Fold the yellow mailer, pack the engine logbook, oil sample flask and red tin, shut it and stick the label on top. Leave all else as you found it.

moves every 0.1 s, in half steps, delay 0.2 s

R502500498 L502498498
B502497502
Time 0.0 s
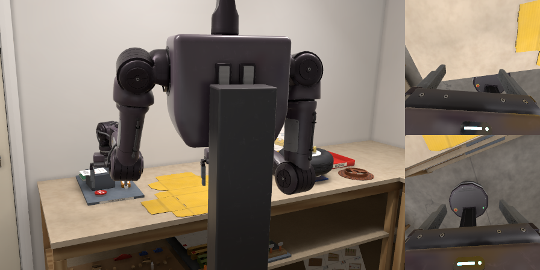C513 R517629588500600500598500521110e567597516 L412639607500600500598500521110e444592525

B508491506
B515482511
R505500505 B523472517
B529465522
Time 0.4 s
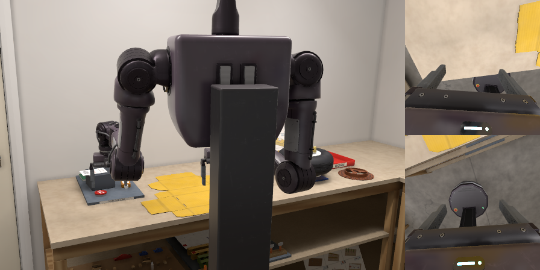C513 R517629590500600500598500522110e568597519 L412639608500600500598500522110e445592526

B535459526
B538455528
B540452530
B541452531
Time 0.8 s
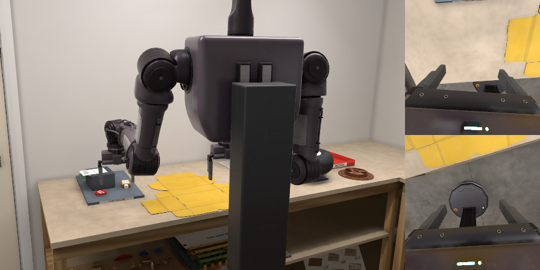C513 R524629608500600500596500529110e578597537 L418639618500600500596500529110e455592537

B540454530
B538456528
B534460525
B529466522
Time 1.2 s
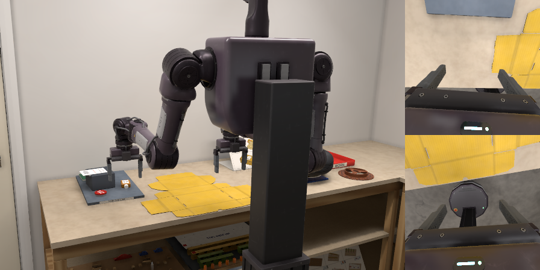C513 R530629630500600500593500538110e590597565 L423639631500600500593500538110e468592553

B522473517
B515481512
B508490506
hold
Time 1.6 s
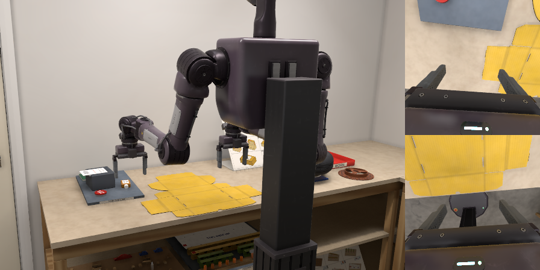C513 R533629646500600499590500543110e598597586 L427639640500600500590500543110e476592566

hold
hold
hold
hold
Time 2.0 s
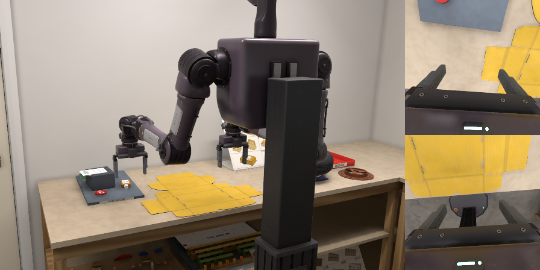C513 R533629646500600500590500544110e599597589 L426639639500600500590500544110e478592568

hold
hold
hold
hold
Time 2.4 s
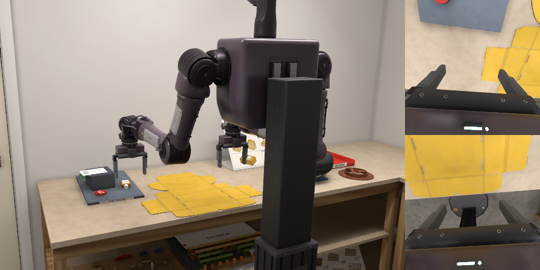C513 R533629647500600500590500544110e598597590 L426639640500600500590500544110e477592568

hold
R510508508515498499460 L518486505505500515460
R519518518532498499460 L535472509509502531460
R525520518537496499460 L544466508510504536460
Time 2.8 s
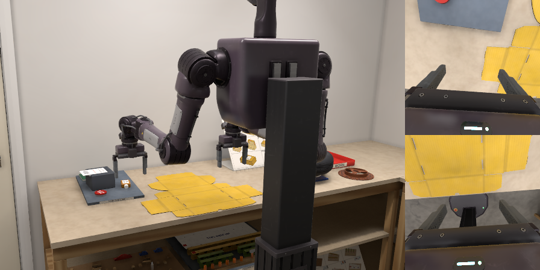C513 R532629647500600501590499544110e599597590 L426639640499600500590501544110e477592568

R523516517537496499460 L543464510510504536500
R518516520537496497460 L541466511510502536460
R514518520537496497460 L540468513511502534460
R513518522537498499460 L540468513511504534460
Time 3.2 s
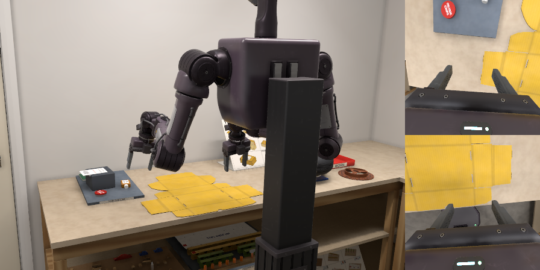C513 R537633651501596530588485544072e618594603 L436631643471595508588523543076e473593555

R517516522535498498460 L541466511511504534460
R518514520534496496460 L543466506509502533460
R517514522533498498470 L544468502509502533500e421426545
R519516535524498511500 L544472497509502533500e441428555
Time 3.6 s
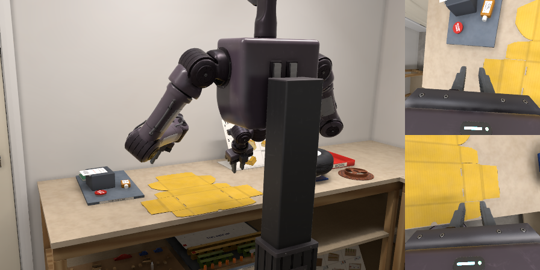C513 R540637657502583555587471540023e628580634 L444624646447583516580542544018e453584552

R518520549509498527500 L545476489509504531500
R516518560500500534500 L536494479515512516500
R511512562495500535500e498404551 L522516470520520499500
R514518542486498525500e515436523 L507530464521526491500
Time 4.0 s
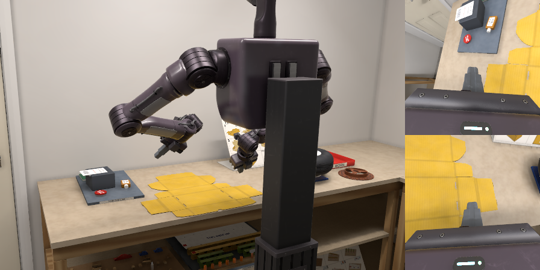C513 R544641666492574567590477537000e623561655 L453619644429567524569557545000e438566564

R522532515479498511500 L495536464524528488500
R526538493473498498500 L491540467524528488500
R527536485467498492500 L495542468522528487500e479454483
R528534483464498488500 L499546468520528486500e491486469
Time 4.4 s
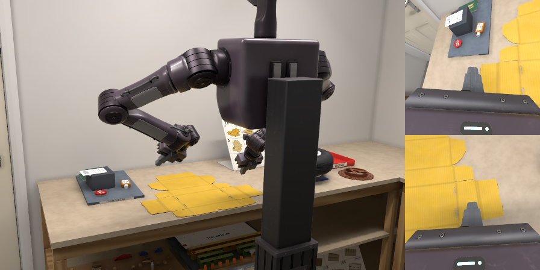C513 R547647674481579558592495539000e626547661 L454626637441565548580544540000e429554558

R525532480464498486500 L501546468519526488500e499510452
R524530475464496486500 L504542472514520486500e501512447
R523530472464496486500 L509540476503514482500e499502452
R525528473464498486500 L512538479489504479500
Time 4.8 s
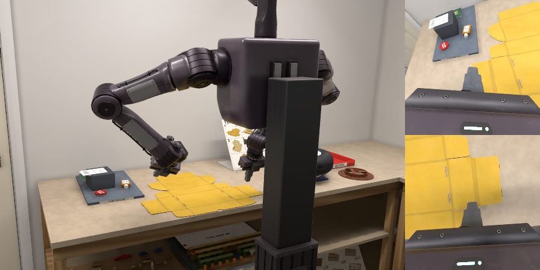C513 R553654670487593534591497541000e630551658 L453636631458561567591531529000e426549552

R522526476466498489500e475504510 L512534481479494477500
R515516484479498494500 L513530483474490477500
L515532482472490477500
R503500497 L516532480471490476500
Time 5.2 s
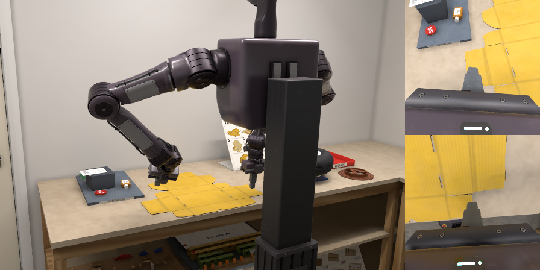C513 R557660665495599509590500543000e626552659 L455644627469573561595518526000e426548544

L517530479470490478500
L518530481469490480500
L519530484469488480500
L519528484469486480500
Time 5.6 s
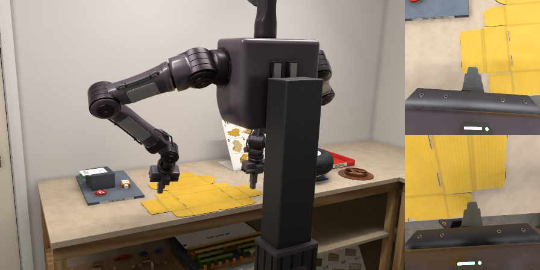C513 R558661665496600508590500544000e625552659 L458651624479588542595507531000e425547544

L522528483469486480500
L522526483470488482500e515520555
L521524484470488484500
L514514490480492490500
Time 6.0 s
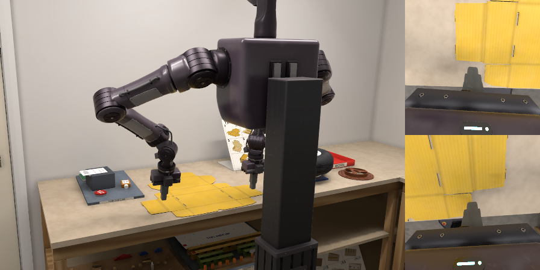C513 R558661665496600508590500544000e625552659 L463658621491598519592501540000e428552553

hold
hold
hold
hold
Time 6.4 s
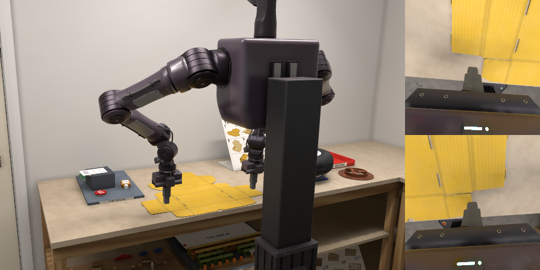C513 R558661665496600508590500544000e625552659 L465661620496600508590500544000e430555560

R513542499 L512542502
R524578498499502497500 L524580505500502500500
R520564499 L521566501
R506532500 L508532501
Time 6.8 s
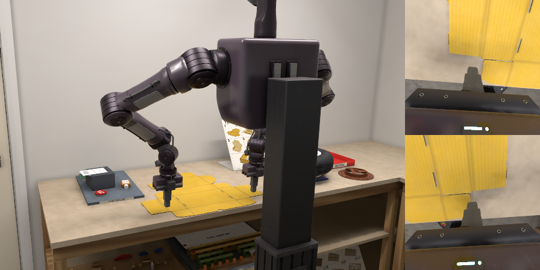C513 R560667665496600508590500543000e625553659 L467667620496600508590500544000e431557561

R501512498 L501510498
L500502496
hold
hold
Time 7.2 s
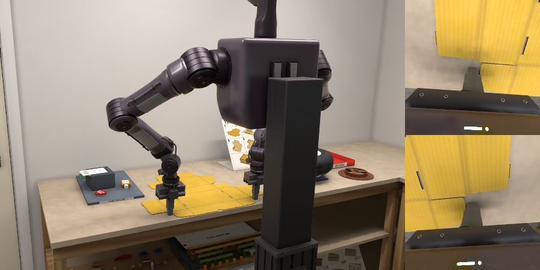C513 R561674665497600508590499543000e623557657 L468674621496600508590500543000e434562563

R492500493 L508502501
R487500489 L516500502
R494500476e495500502 L525500490
R505500464e504498500 L523500472
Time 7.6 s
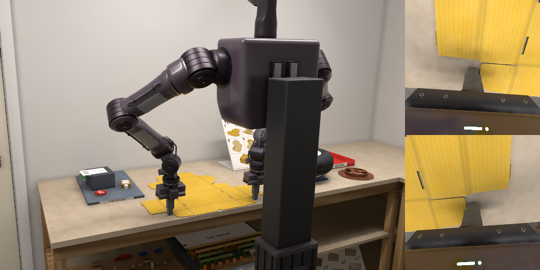C513 R560674665497600508590499543000e623558658 L469674621496600508590501543000e435562564

R513500456 L524500460
R513500454 L525500458
R508500467 L519500473
hold
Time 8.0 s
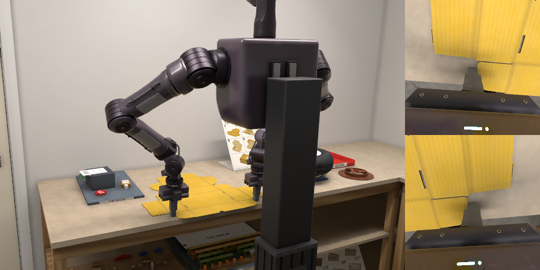C513 R562674659498600508590499543000e624557657 L472674616495600508590501543000e434562562

hold
L506500500
hold
R497500497 L507500503e502498511
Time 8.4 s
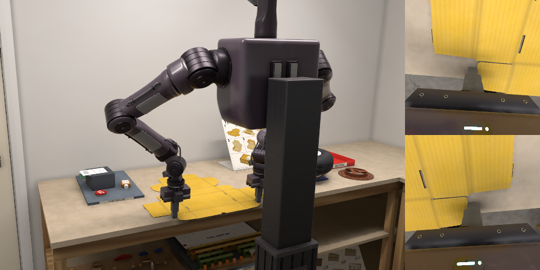C513 R563674656498600508590499543000e625558656 L473674614495600508590501543000e434562560

R499500497 L509498505
L511482506
L514462508
L524446511
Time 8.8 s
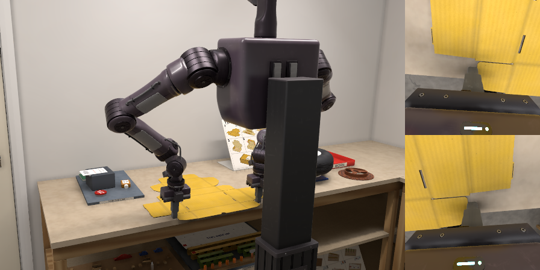C513 R563674656498600508590499543000e626558656 L473673614495600507590501543000e434562561

L535442515
L552456522
L568476530e522514545
L589496540504500489500e529524547
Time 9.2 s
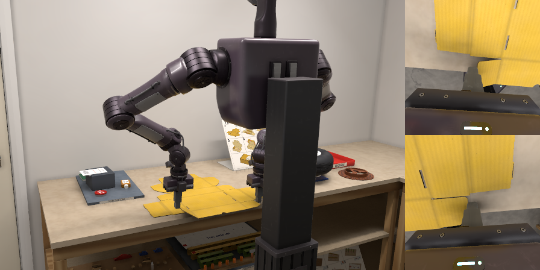C513 R564674657498600508590498543000e626557656 L477662616495600507590502543000e433560562

L606518547508500479500e534532539
L576534535510500478500e523526513
L555546523514500475500
L532550512514500475500
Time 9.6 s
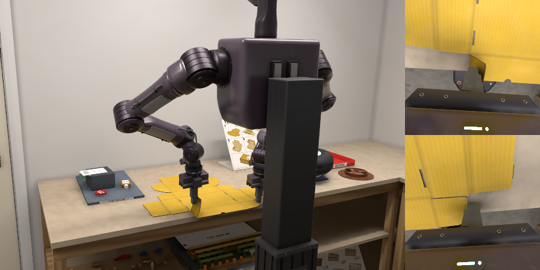C513 R563674656497600507590499543000e626558656 L495663624503599511590492543000e439564571

L514542503511500476500
R494500498 L503522499508500484500
R493498497 L501514498
R489482496
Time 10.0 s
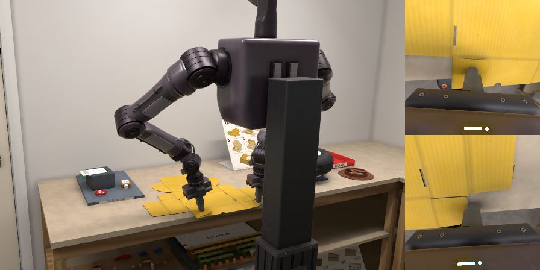C513 R563674656497600508590499543000e626558656 L501671627520596519587473542000e440568567

R485462494
R476446491
R465442485
R445456475e473498513
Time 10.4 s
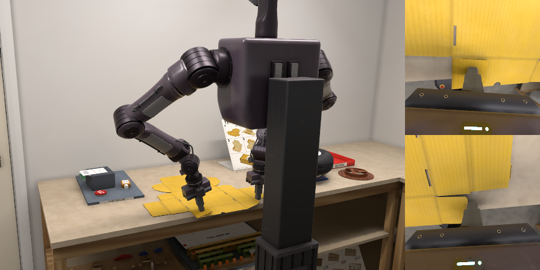C513 R563669656498600508590498543000e626557657 L501671627521596519587472541000e439568566

R430476469499500504500e452510514
R409498459496500511500e446524507
R406520456492498516500e451534499
R424532465490500520500e475528493
